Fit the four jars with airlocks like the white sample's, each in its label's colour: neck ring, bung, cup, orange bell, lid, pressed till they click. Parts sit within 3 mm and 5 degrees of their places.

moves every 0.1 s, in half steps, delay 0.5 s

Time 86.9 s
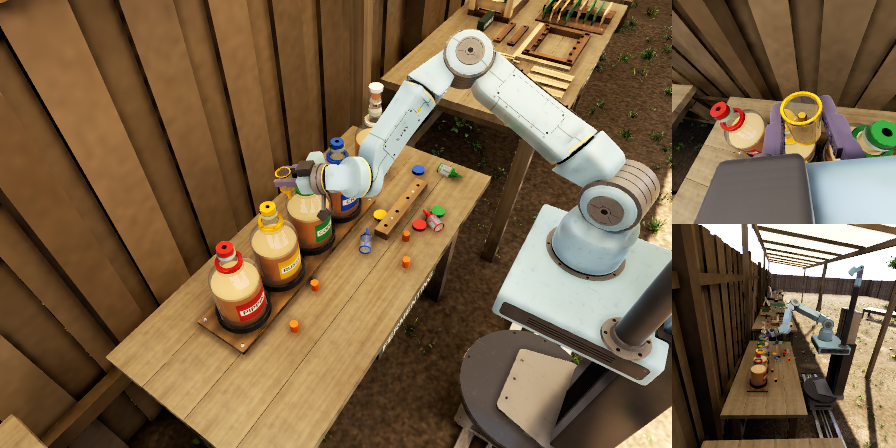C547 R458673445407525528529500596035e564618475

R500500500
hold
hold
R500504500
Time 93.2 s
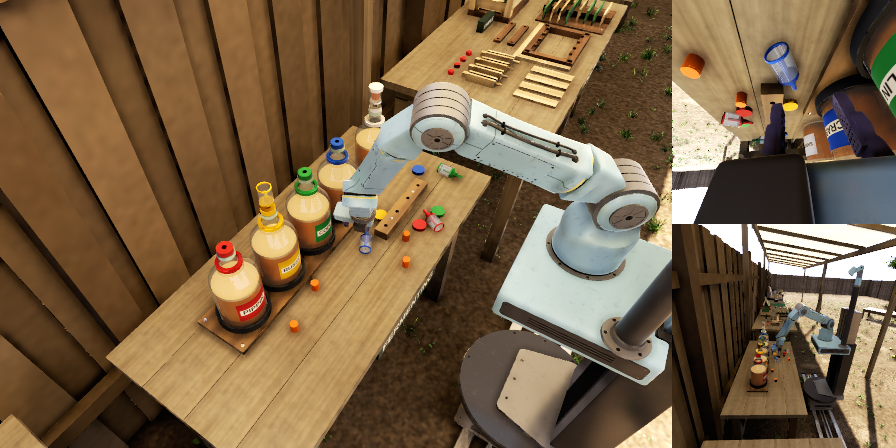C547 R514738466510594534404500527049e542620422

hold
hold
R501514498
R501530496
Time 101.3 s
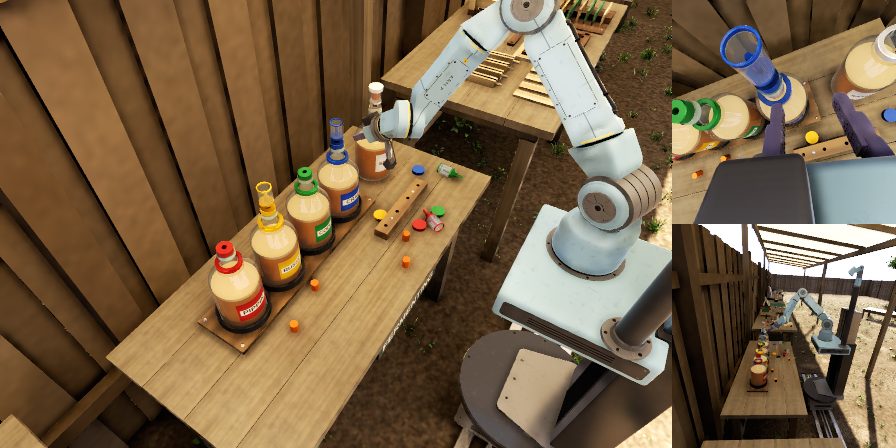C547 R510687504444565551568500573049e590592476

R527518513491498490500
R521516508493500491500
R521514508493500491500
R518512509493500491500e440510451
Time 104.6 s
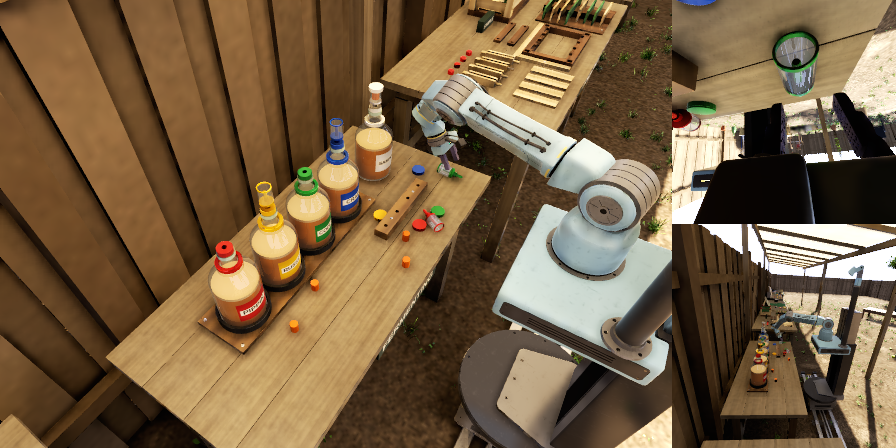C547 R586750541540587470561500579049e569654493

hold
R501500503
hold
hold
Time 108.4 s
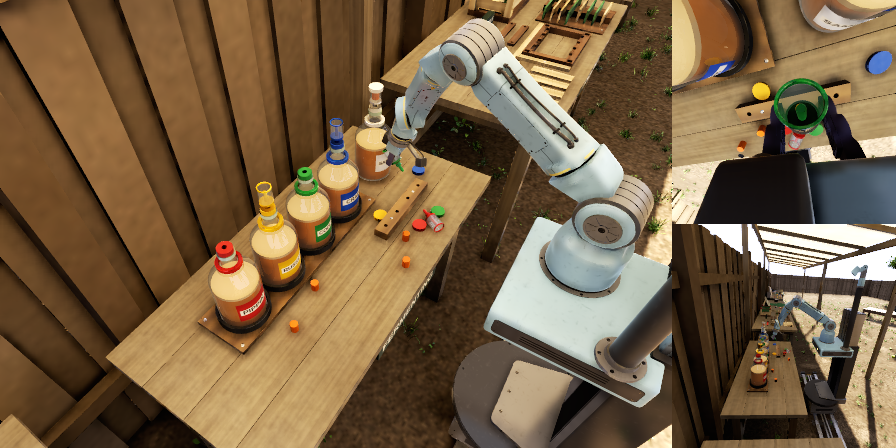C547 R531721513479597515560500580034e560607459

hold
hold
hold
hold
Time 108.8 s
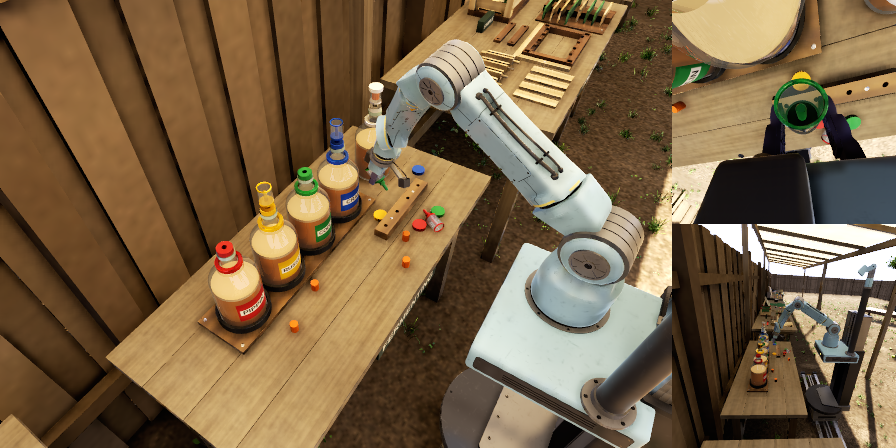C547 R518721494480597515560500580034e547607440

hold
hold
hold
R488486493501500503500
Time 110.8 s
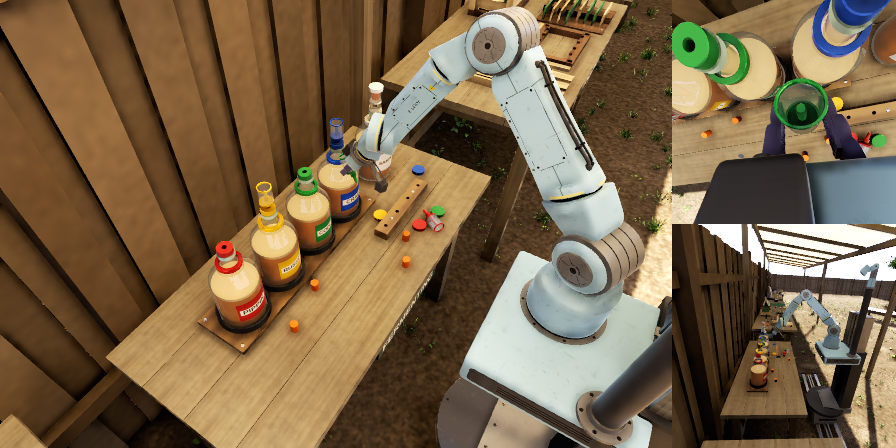C547 R498696480454582534559499581034e568591440

R419472492517500522500
R439490496509500514500
R467504498504500506500
R485508499
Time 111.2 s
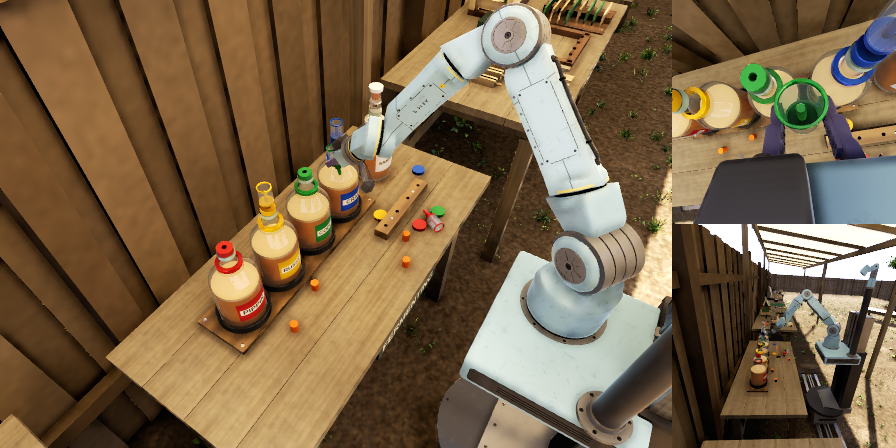C547 R487685476440567544559500581034e575593446

hold
hold
hold
hold
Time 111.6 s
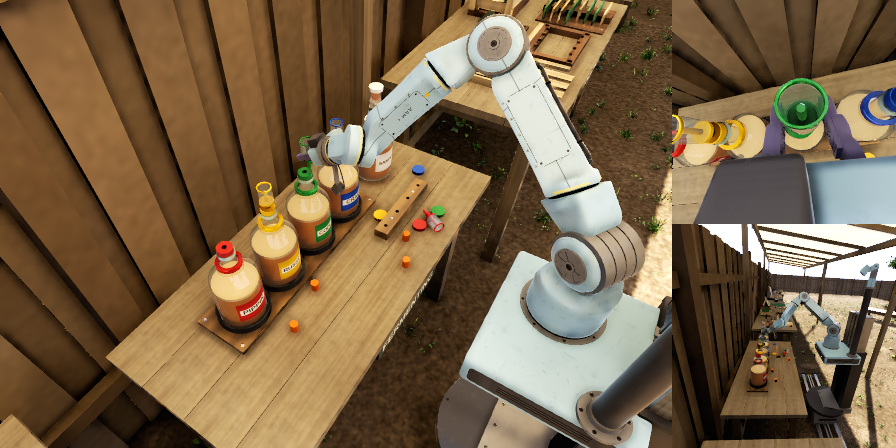C547 R471678474430551550559500581034e569599449

hold
R501500503
hold
hold
hold
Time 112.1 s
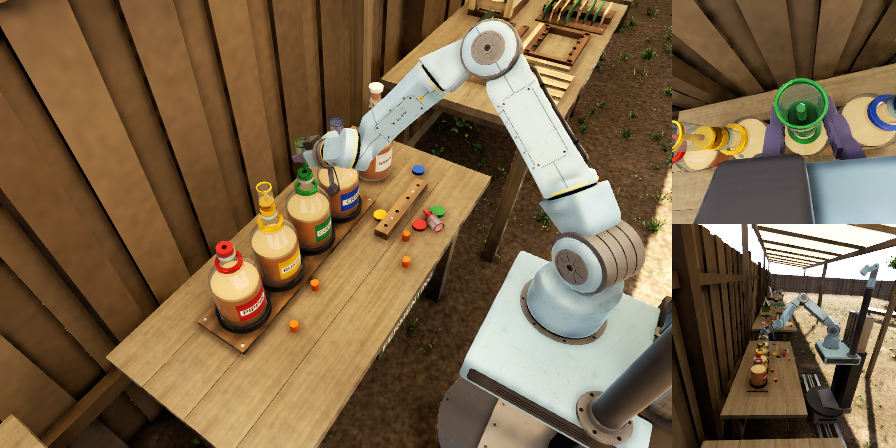C547 R469679474430551551559500581034e568601450

R498504499
R497508501
R497512501
R498516499
R498522499
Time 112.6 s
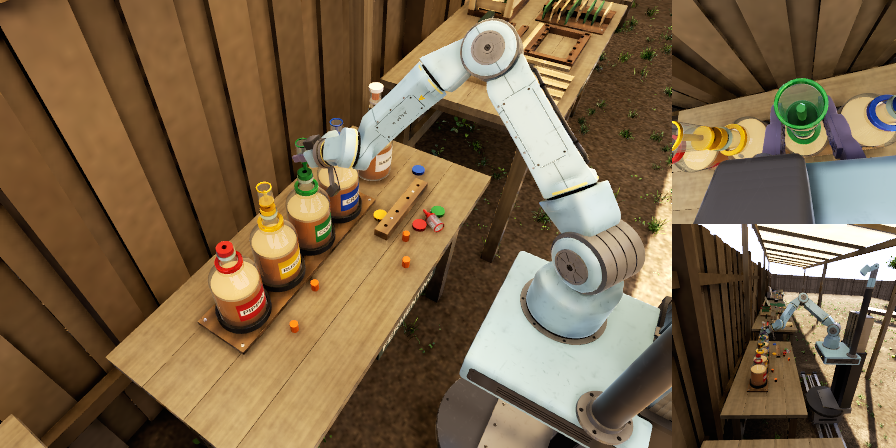C547 R469679474430551551559500581034e568601450

R500528500
R500530500e498528521
R500530500e498530521
R500530500e496526516
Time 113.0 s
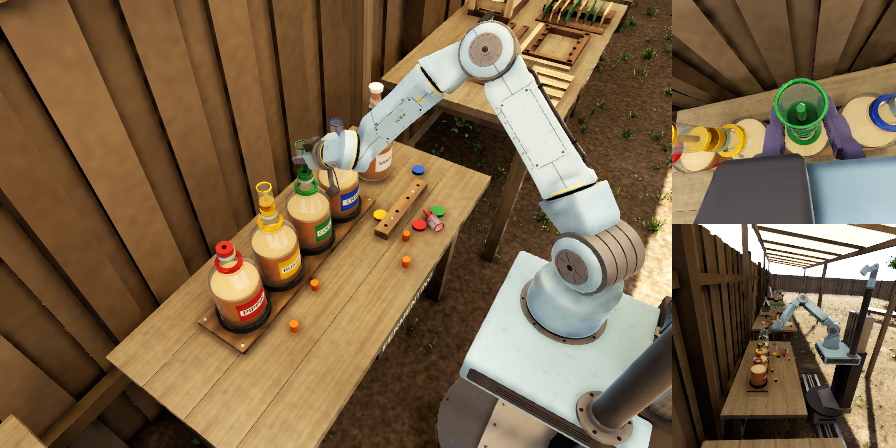C547 R469681474430551551559500581034e567602450

R501538498e494528515
R500540500e496524511
Re496522509
hold
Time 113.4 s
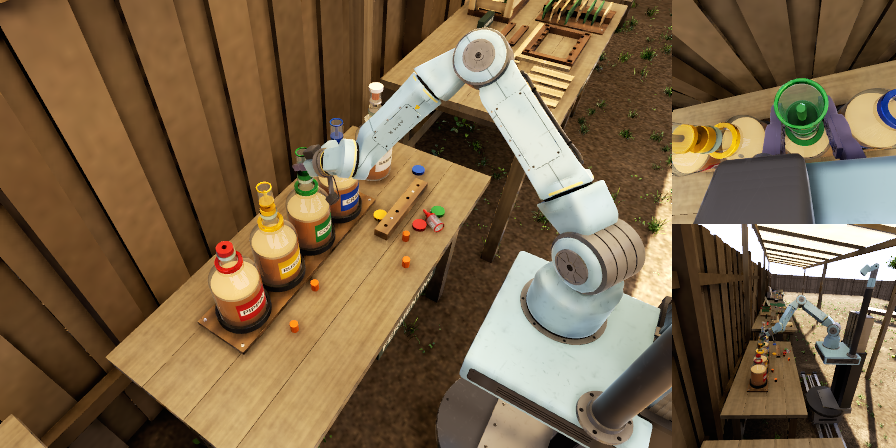C547 R468687474430550551559500581034e566607453

hold
R500522500
R500506500
R500504500494500500500
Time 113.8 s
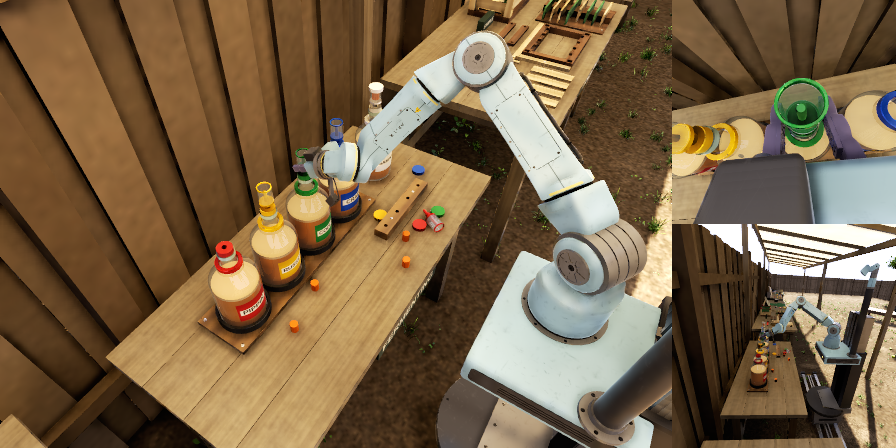C547 R468687474430548552559498581034e566609455

R500502500496500499514
hold
hold
R502498501
R501498498
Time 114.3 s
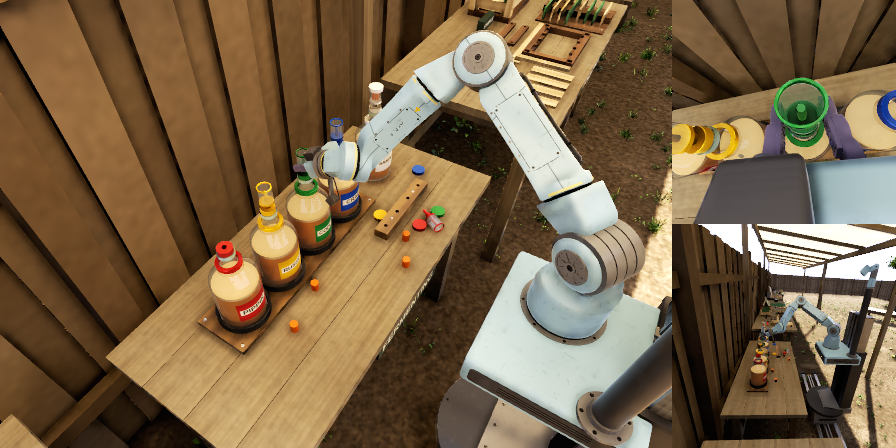C547 R468687474430549551559499581034e566608454

R500498496
R499498491
R508492486
R522486483500498500500
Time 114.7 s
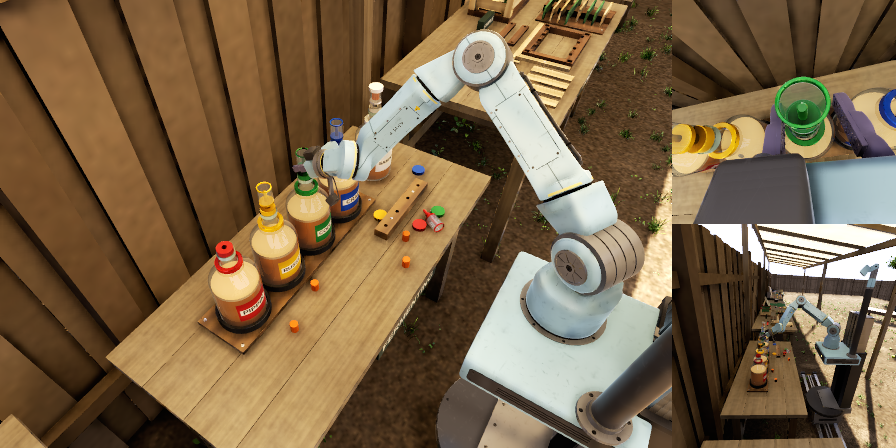C547 R468687474430550550558500581049e566608454

R538490485499494497500
R549504489495486492500
R563524492491472486500
R578538498487458478500
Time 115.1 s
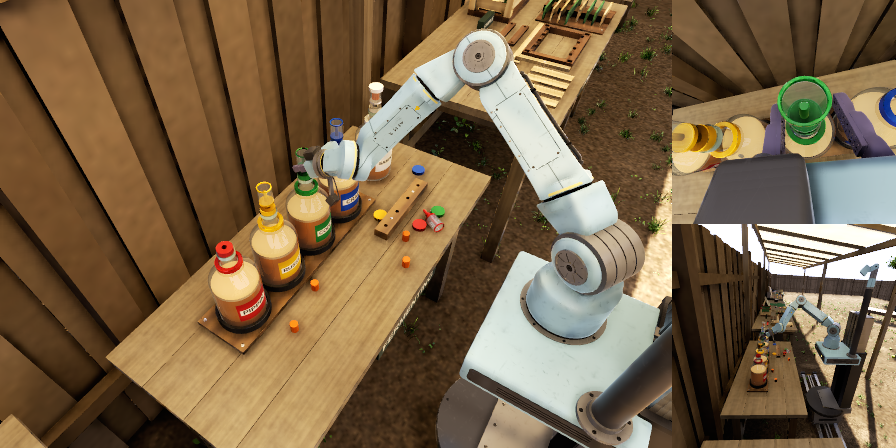C547 R468687473430550551559500581049e566607453

R582544504489452474500
R578544502492450471500
R572544502493450469500
R569542505494450470500
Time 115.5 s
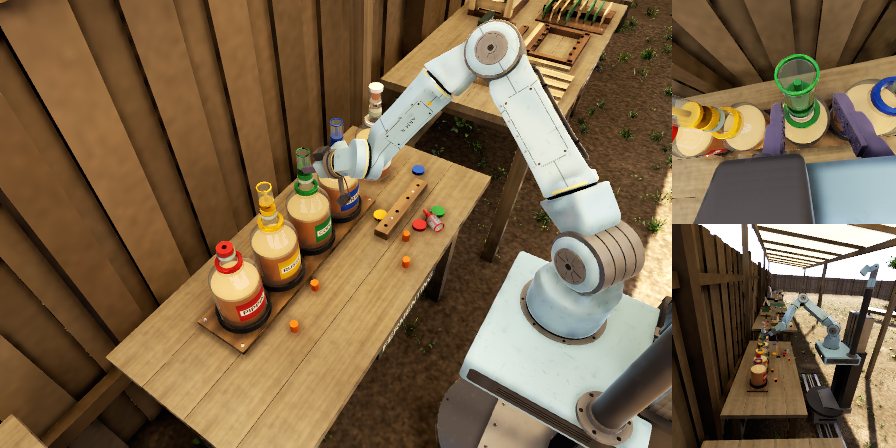C547 R476685470429553546554500584049e572602453

R566540506499452470500
R564540506503452469500
R562538505505450470500
R564538507507452471500
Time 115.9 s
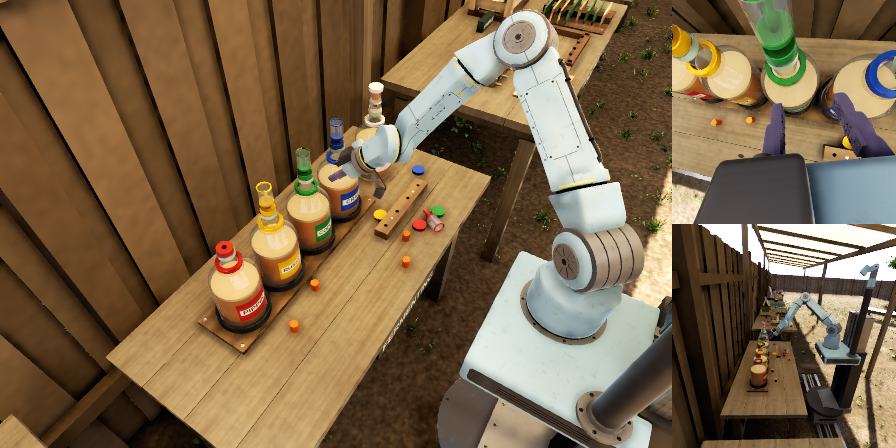C547 R492694470430569518524499597049e586601458

R563536509511452472500e477498493
R559536508515452473500
R558534512518452477500
R560536512519450477500
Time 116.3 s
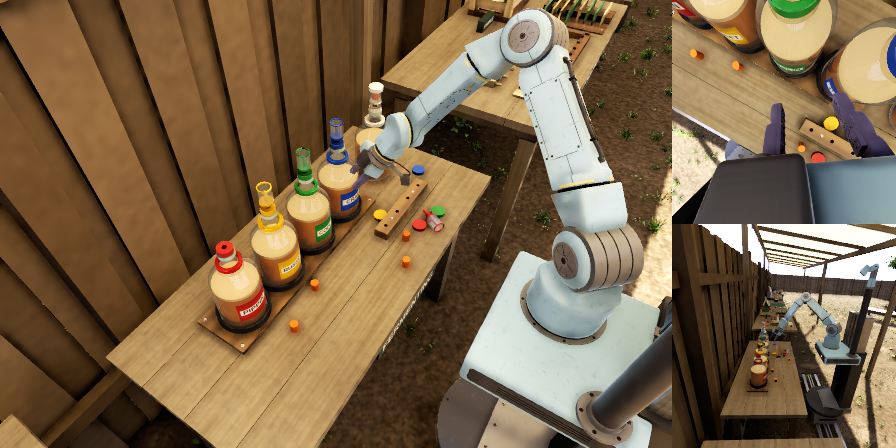C547 R507703471445584494487498599049e588600458

R560534512521452478500
R557534513523452479500
R556534515524452483500
R556536515527452487500
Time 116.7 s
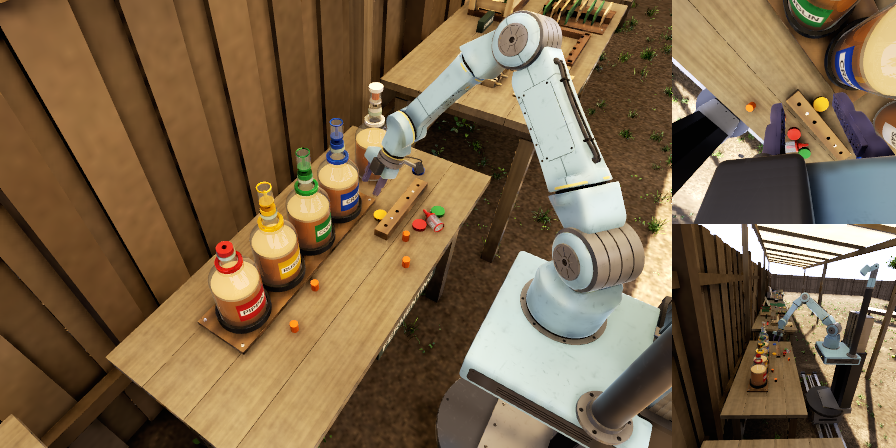C547 R520711473468594486452497588049e584601457

R558536516528452489500
R554534516529452492500
R556536517528454494500
R552534516527456496500
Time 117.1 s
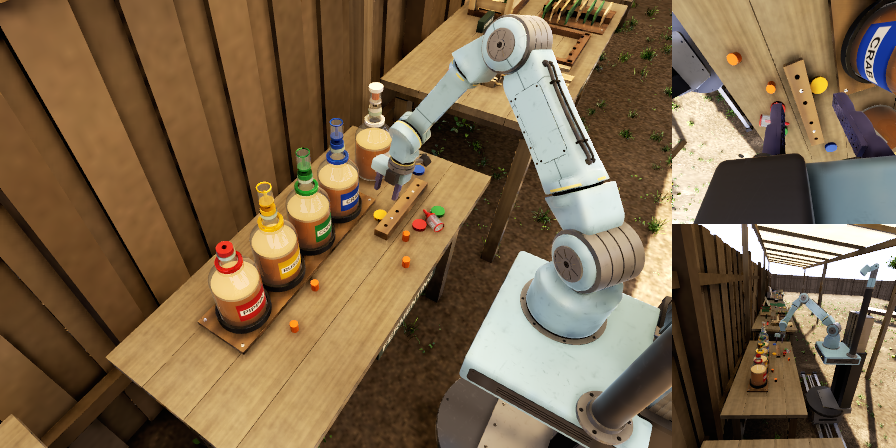C547 R533718476488599493423495563049e579601455

R552536516526456499500e413534469
R554536516527454502500e430546486
R559538520528454504500e465554514
R563542520529454507500e501564543
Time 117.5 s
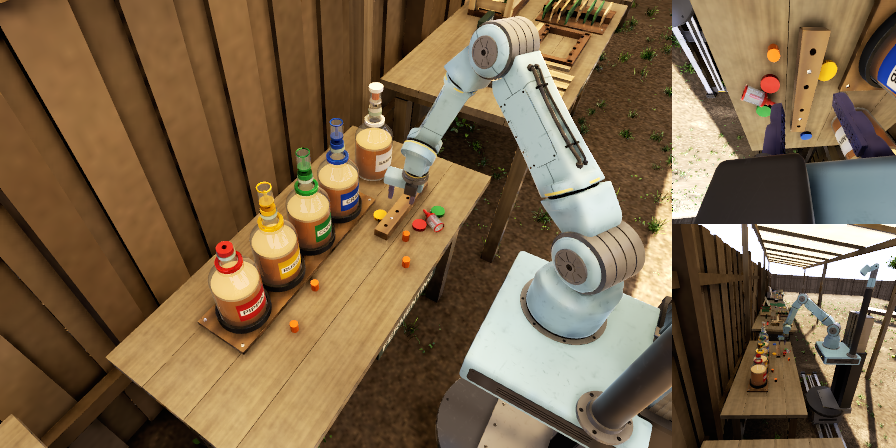C547 R546726480496599510405493530049e572601452

R564544518527456508500e522570560
R560544517524462509500e531572563
R542538512516474508500e528562549
R521530506507488503500e515542527
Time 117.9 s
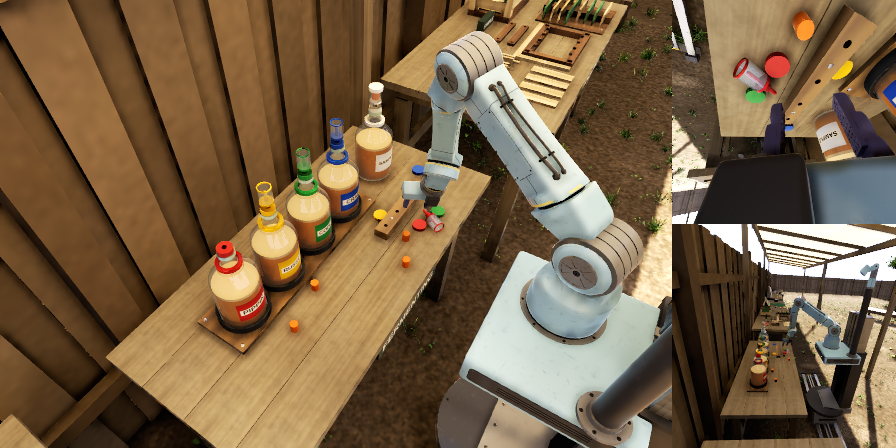C547 R557734483490596527401491495049e556607447

R506518502502496501500e506522511
Re501508503
R500500500
hold
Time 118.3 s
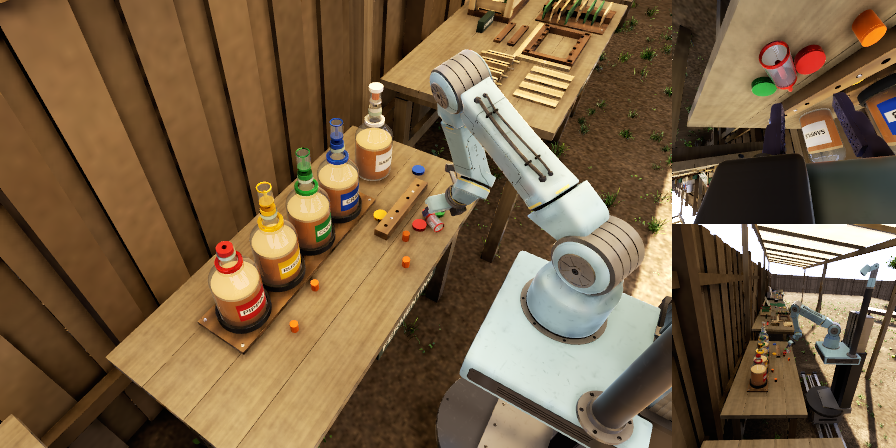C547 R571744487473588540408490461049e559622458

hold
R500508500
R499520502
R497534501
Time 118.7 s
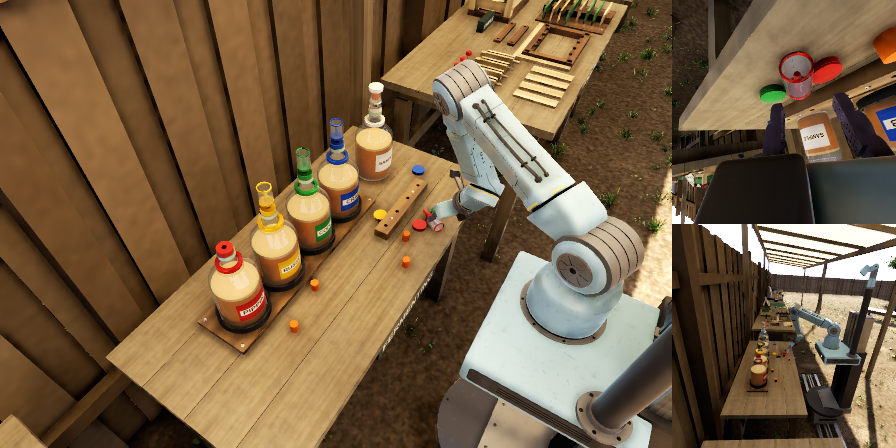C547 R573748488470586541411490456049e561628461

R496542500
R496538499
R499532497500500500472
R498520499
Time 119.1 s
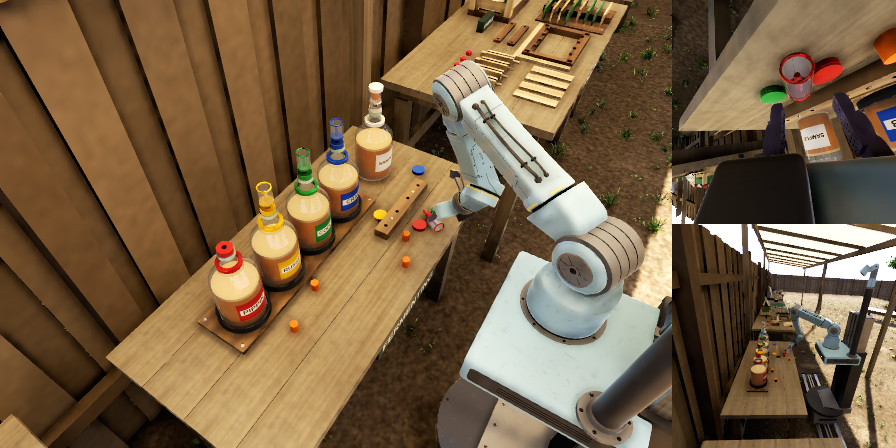C547 R573749488470586541411490456049e561628461

R496508499
hold
hold
R500500500
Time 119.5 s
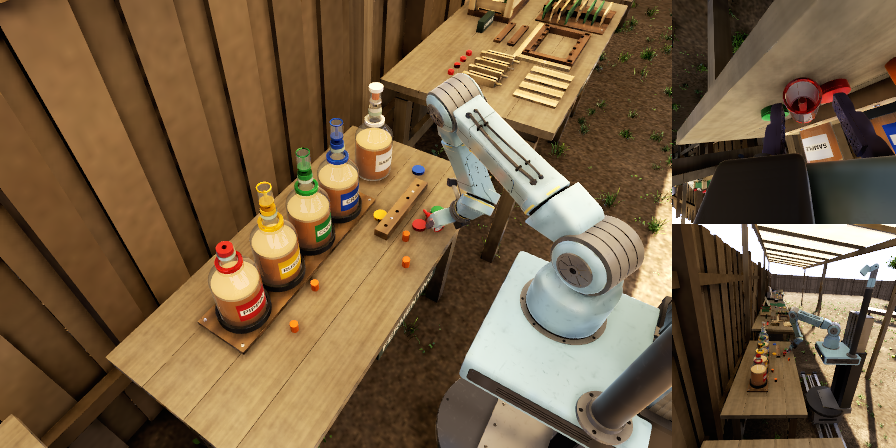C547 R573757488470586541411490456049e559636463

hold
R500492500
R500482500
R490468494498502499500
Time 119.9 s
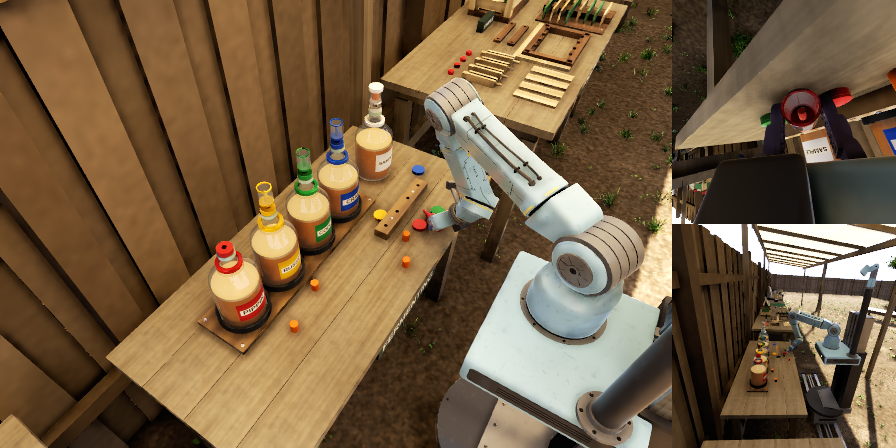C547 R572759488470586541411489456035e558639464

R473460485494508498500
R454450474490518494500
R441440464484526492500
R432434459481530493500
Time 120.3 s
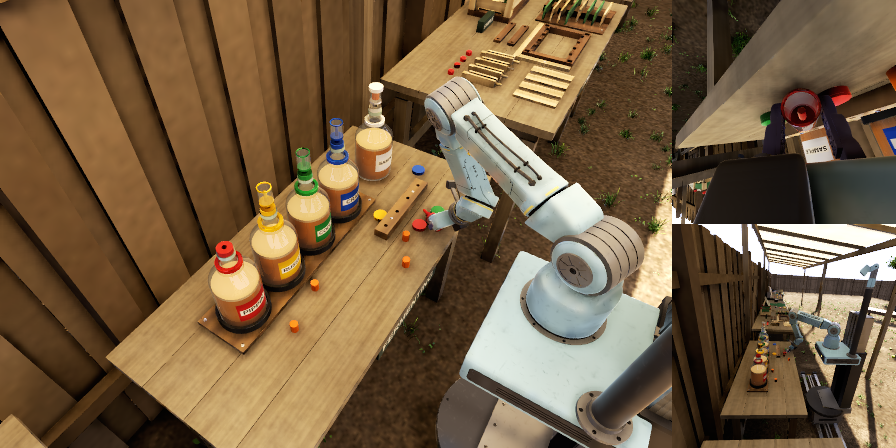C547 R572758488470586541411489456034e558638464

R429434457479534492500e489406434
R429436456477536493500e505412442
R426436454474538496500
R424440453471542497500
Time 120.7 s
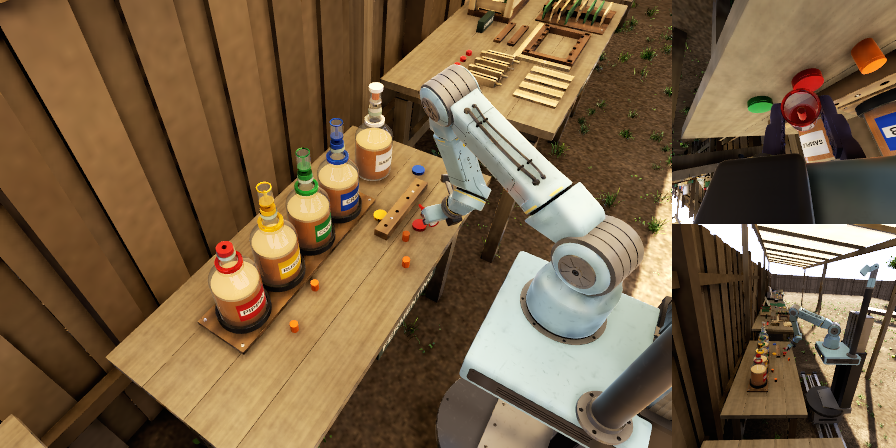C547 R565748484476589538407490465034e554628457

R424440453471542497500
R424442453470544501500
R422442453470544506500
R422446453469544507500
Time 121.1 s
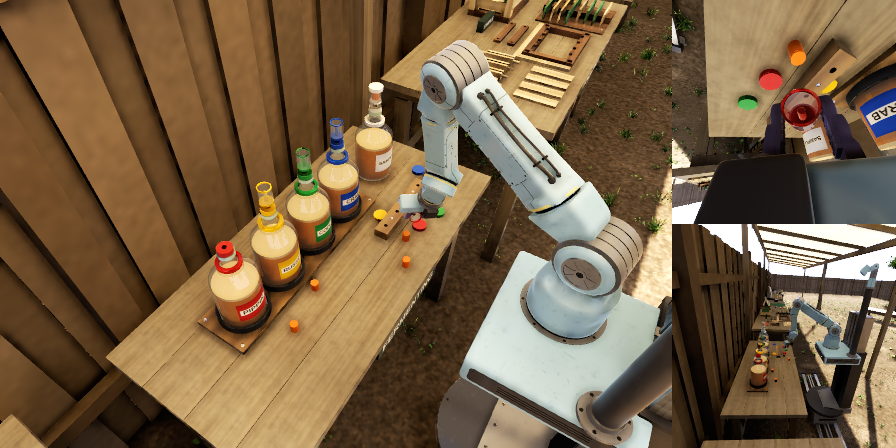C547 R550734474489595528401491492034e551608443

R418446451469546509500e514482492
R414446450470548512500e508484490
R412446449473548515500e509488493
R412448451473548520500e510490495
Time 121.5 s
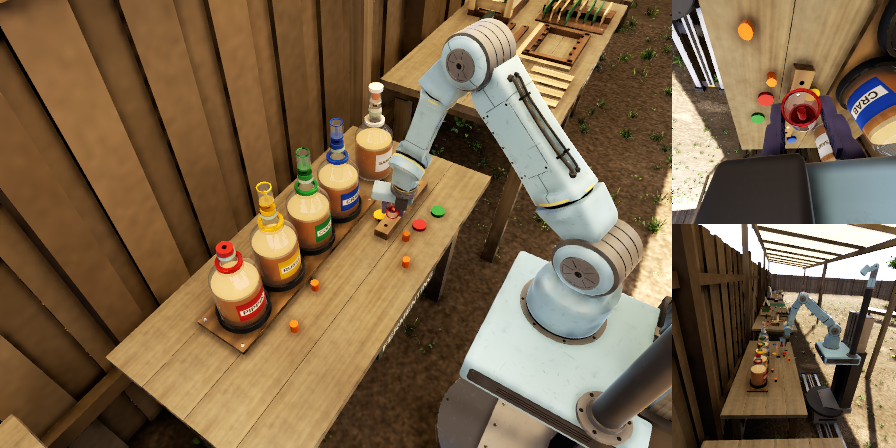C547 R533721464495599509404493526034e558596437

R411448453474548522500
R410450455478548524500
R410452457480548524500
R408452456483546528500
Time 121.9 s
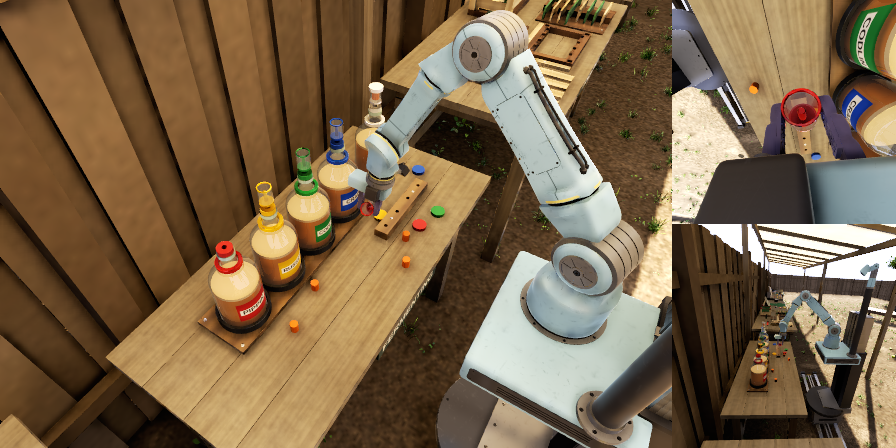C547 R515709453487599490419495558034e561591435

R408452456485546528500
R406454455489546528500
R408458456493542529500
R406458455495542530500
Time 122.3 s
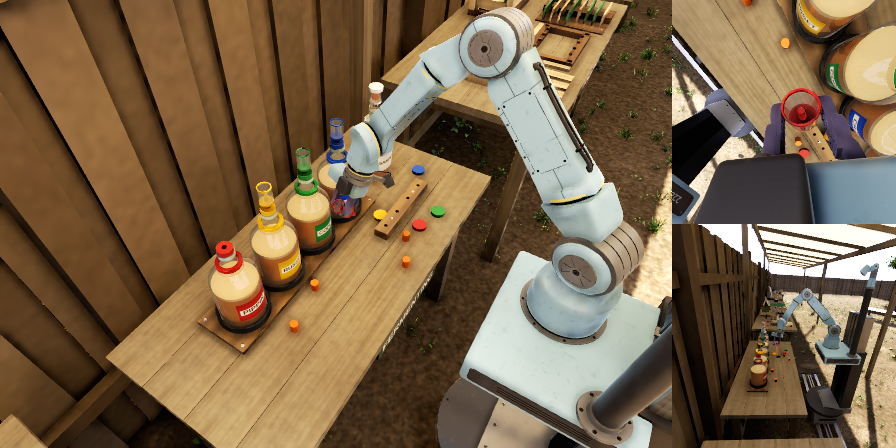C547 R495698443466592481446497584034e563589434

R407458458496542528500
R405462457500538528500
R405464457503536527500e449530487
R407466458503534525500e439530470
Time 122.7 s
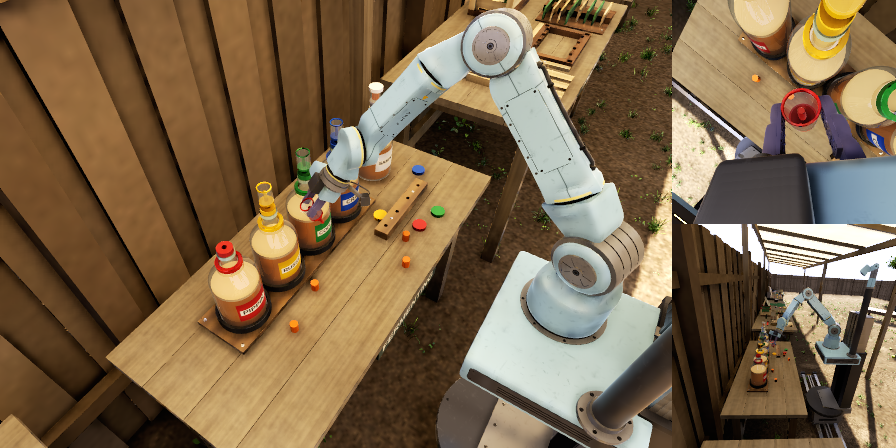C547 R475687433442581487477499597034e563588432

R408470456505532521500e432530454
R410476455505530519500
R417482459506526517500
R439492470504516512500
